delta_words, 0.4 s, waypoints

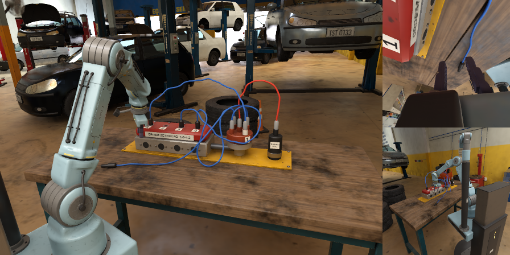R -243 391 1089, -10 99 11, 34 14 -93, 34. Base. Camera 529, -2 33 94, 100 5 0

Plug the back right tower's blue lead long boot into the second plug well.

R left 82 down 47 near 32 tipnear 9 cw 9 tipleft 24 open 4 B500500500
